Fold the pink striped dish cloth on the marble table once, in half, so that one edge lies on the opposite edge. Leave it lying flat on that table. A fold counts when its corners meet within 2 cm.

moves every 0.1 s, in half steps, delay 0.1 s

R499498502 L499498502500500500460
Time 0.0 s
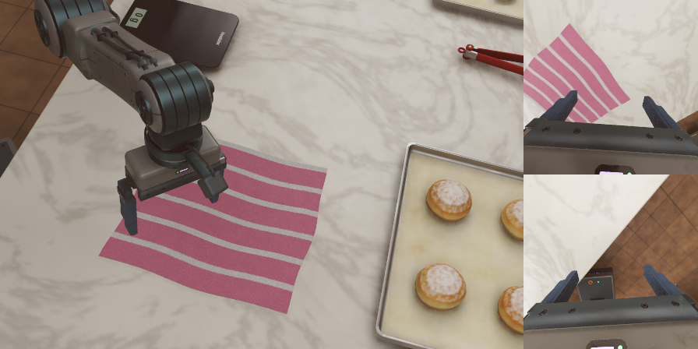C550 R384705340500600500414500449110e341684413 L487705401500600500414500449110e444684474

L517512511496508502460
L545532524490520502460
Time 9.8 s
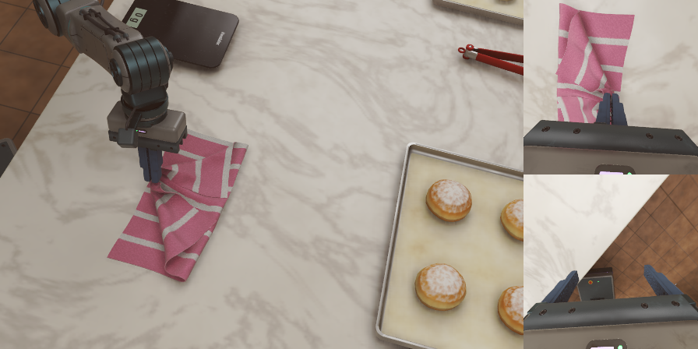C550 R384705340500600500414500449110e341684413 L477737441508599486404511525002e430716522

L485538519505500491500
L489538517503500493524
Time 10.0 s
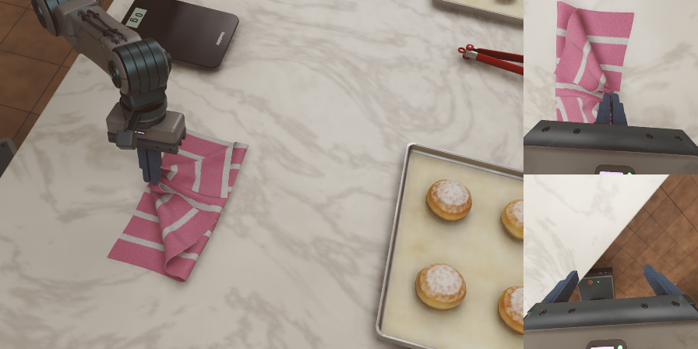C550 R384705340500600500414500449110e341684412 L476739442509599487404512526002e429717523

L493528512
L495516506
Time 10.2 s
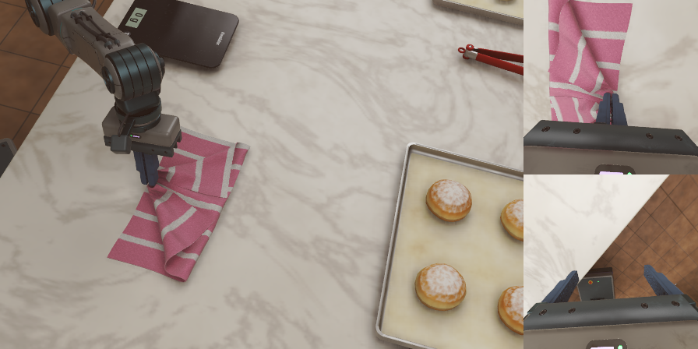C550 R384705340500600500414500449110e341684413 L475743443512599489404514526002e425718525

hold
hold
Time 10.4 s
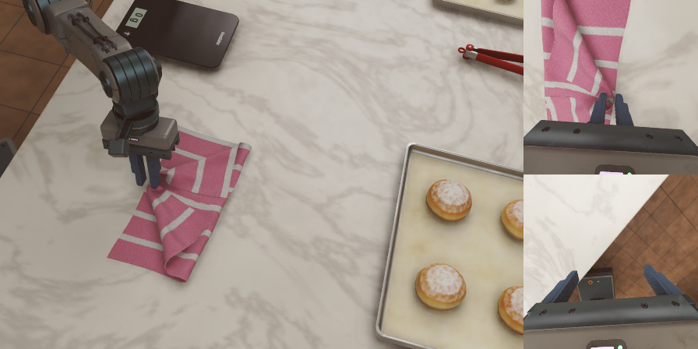C550 R384705340500600500414500449110e341684412 L475745444512599489404515526026e425718525

hold
hold
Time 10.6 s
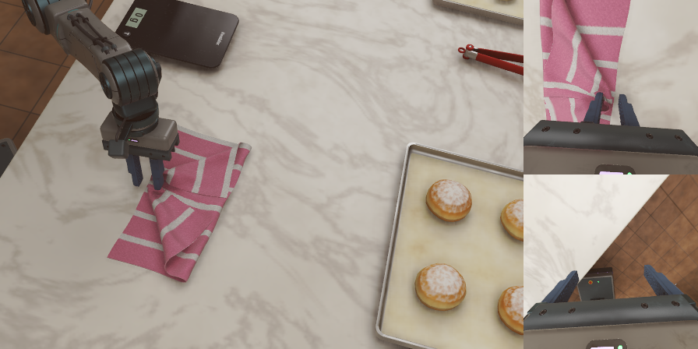C550 R384705340500600500414500449110e341684412 L475745444512599489405515526026e425718525

hold
L499472502
L502448501500496500496
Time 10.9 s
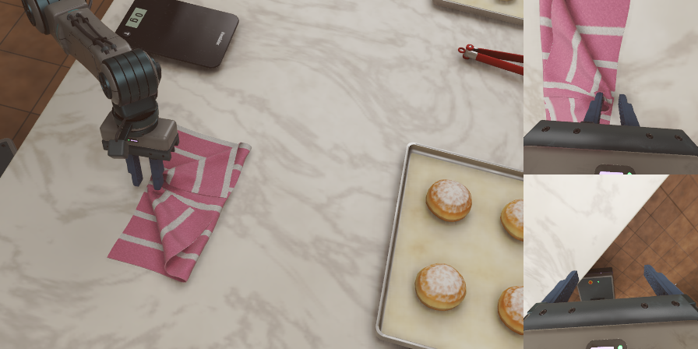C550 R384705340500600500414500449110e341684412 L475744444512599489404515526026e425718525

L509438495499478502500
L518448491498458506500
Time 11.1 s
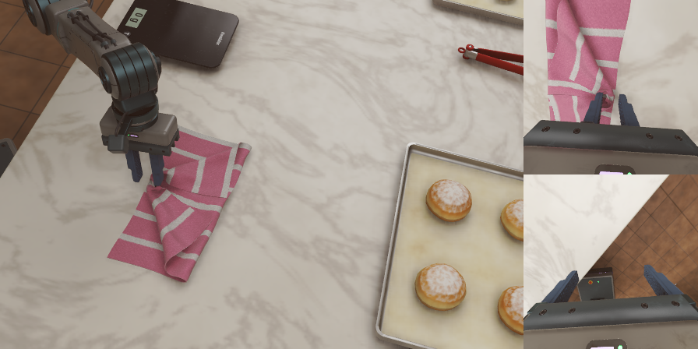C550 R384705340500600500414500449110e341684412 L475739444512599489404515523026e426717523

L527462486498442509500
L534474484500434510500
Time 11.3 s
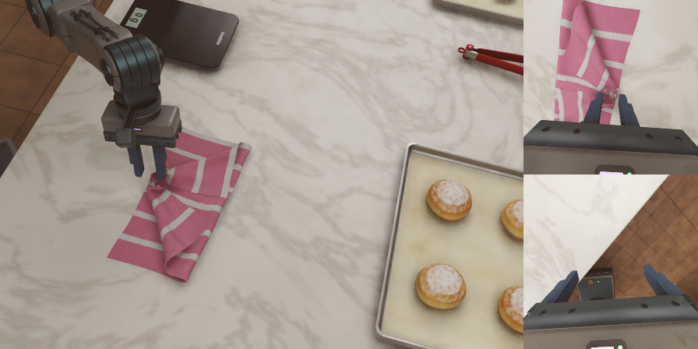C550 R384705340500600500414500449110e341684412 L477736443512599490401513509022e429716521

L538482482498432512500
L539488480497430510500
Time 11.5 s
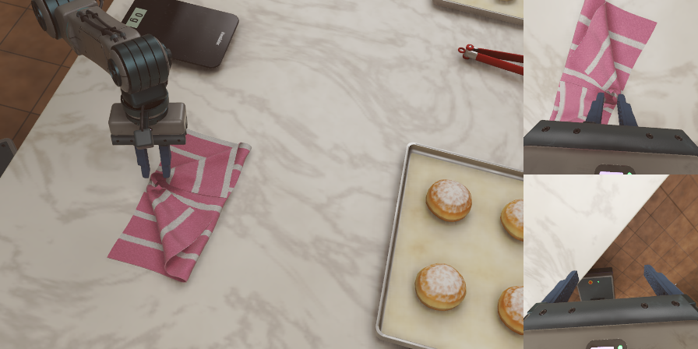C550 R384705340500600500414500449110e341684412 L480735441511599492401510490022e432715518

L539492480496430512500
L540494479494430513500
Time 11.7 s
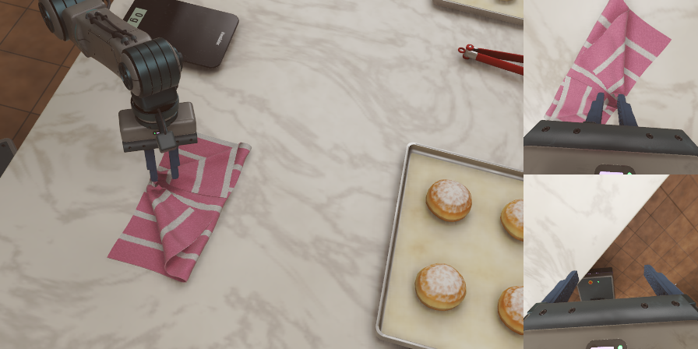C550 R384705340500600500414500449110e341684413 L483734439509599493404507472022e436713516

L540498479496430515500
L540500479499430514500
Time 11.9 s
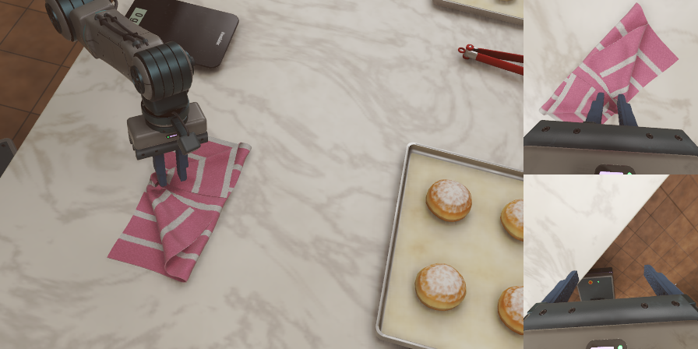C550 R384705340500600500414500449110e341684413 L486734438506600493411502454022e440711515

L540504479503430513500
L539506480505430509500
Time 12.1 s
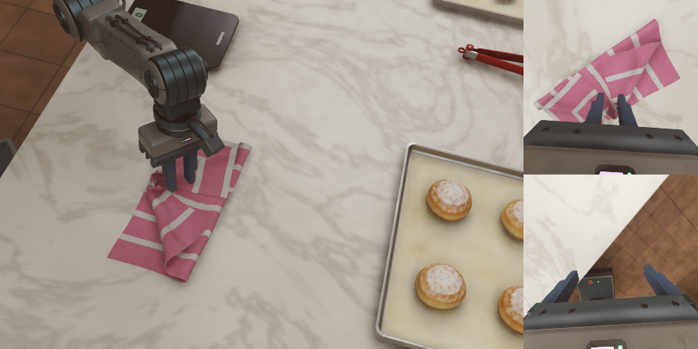C550 R384705340500600500414500449110e341684413 L490735436504600494422499438022e443709512

L538510479507430508500
L535514479506430505500
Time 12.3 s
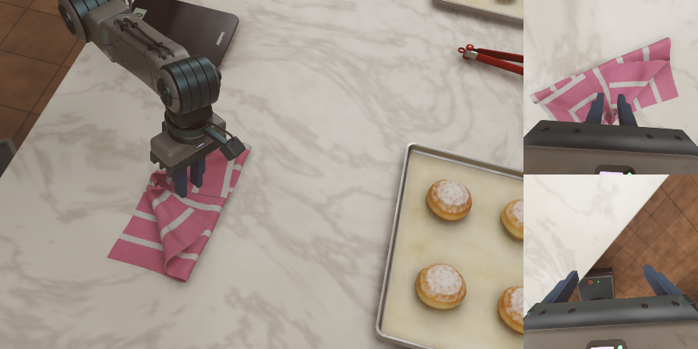C550 R384705340500600500414500449110e341684413 L493735434502600497435499424022e445707510

L531516484505430504500
L526516487503434503500
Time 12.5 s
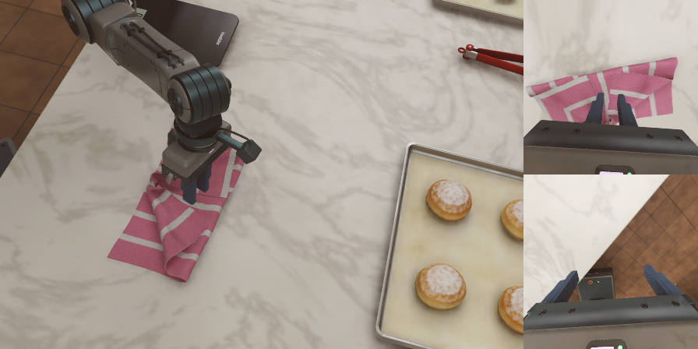C550 R384705340500600500414500449110e341684413 L496737433501600499451499413022e447705507

L516512493503452503500
hold
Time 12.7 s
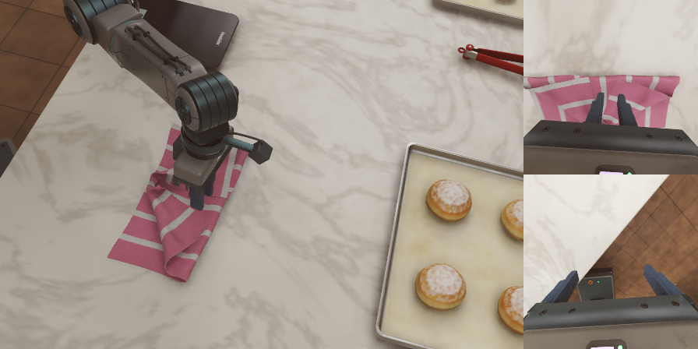C550 R384705340500600500414500449110e341684413 L498738432500600500465500406022e448704506

hold
hold
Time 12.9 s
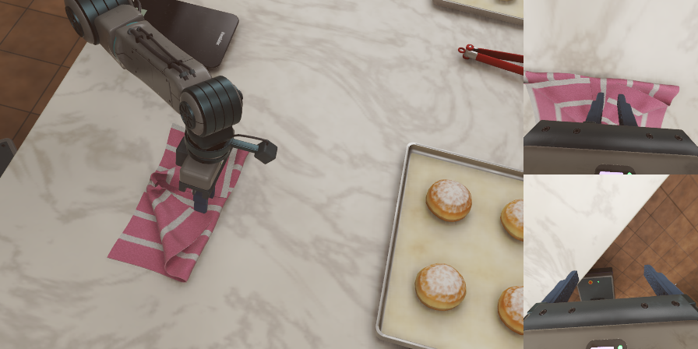C550 R384705340500600500414500449110e341684413 L498739432500600500469500405022e449704505

hold
L499496502498500499500
hold
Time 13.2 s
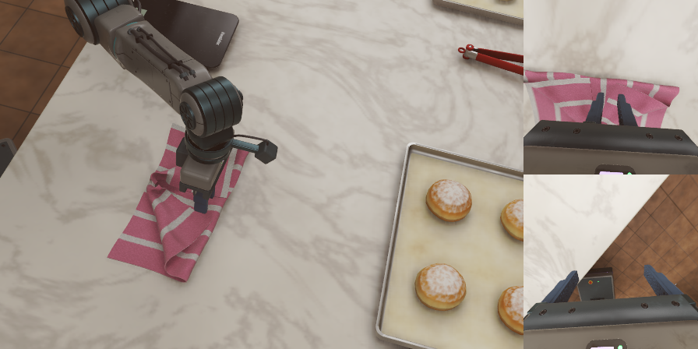C550 R384705340500600500414500449110e341684413 L498739431500600500470500405022e449704505

hold
L496502499500510500500
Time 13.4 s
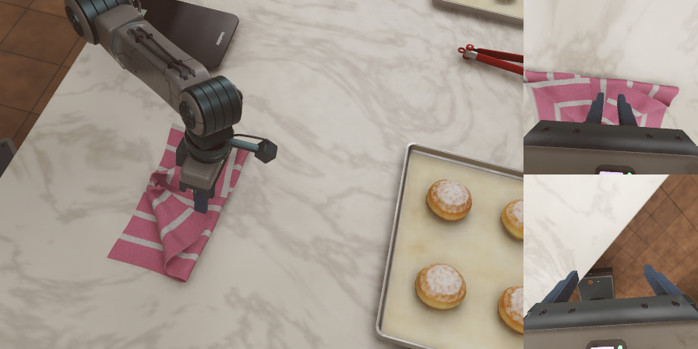C550 R384705340500600500414500449110e341684413 L498739432500600500470500405022e449704505

L494510495500522500500
L491514492501530498500
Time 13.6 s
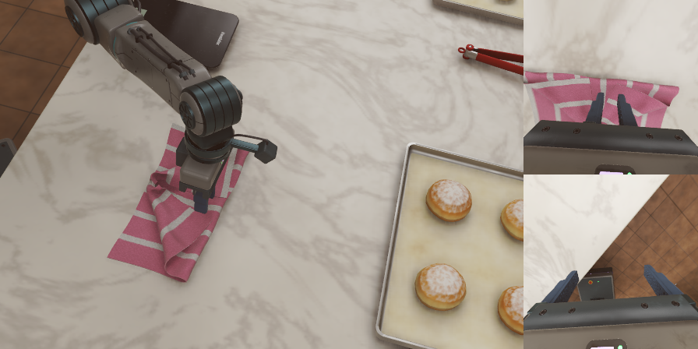C550 R384705340500600500414500449110e341684413 L498739431500600500466500406022e448704505

L492516491504534498500
L491514492505536497500
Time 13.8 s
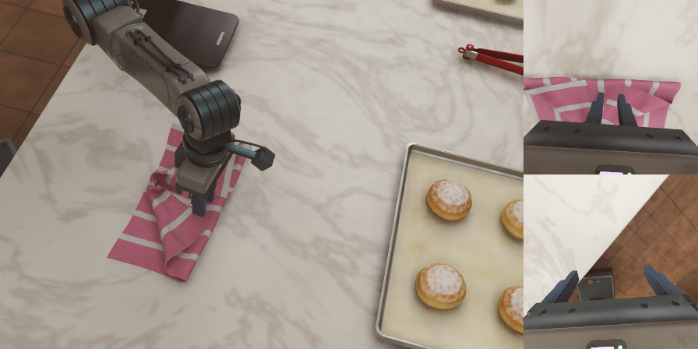C550 R384705340500600500414500449110e341684413 L497741430501600500458501409022e447704504

L492512494508534496500
L495518496507524495500
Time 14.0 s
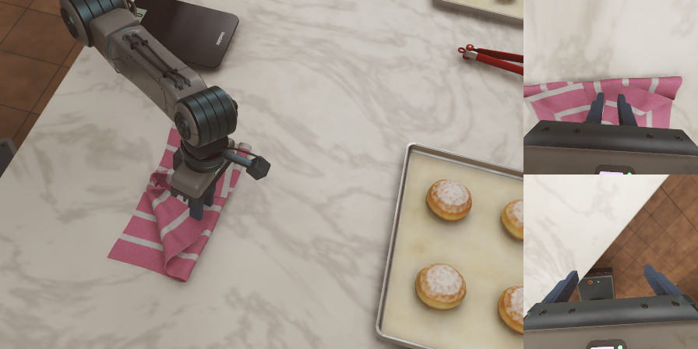C550 R384705340500600500414500449110e341684413 L497742430502600502449503414022e446704503

L497524497
L497528500501506498500
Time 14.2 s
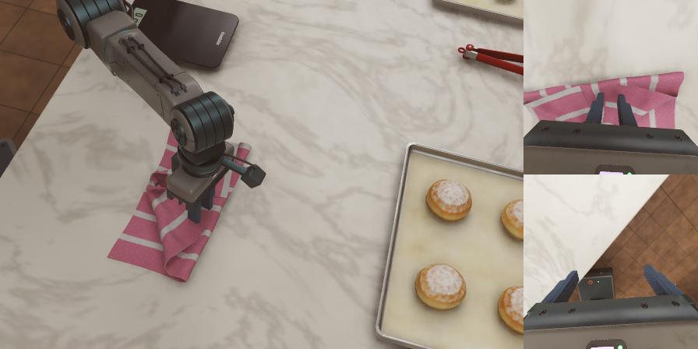C550 R384705340500600500414500449110e341684413 L497744429503600504445505417022e445704502

L499524502
L499514502
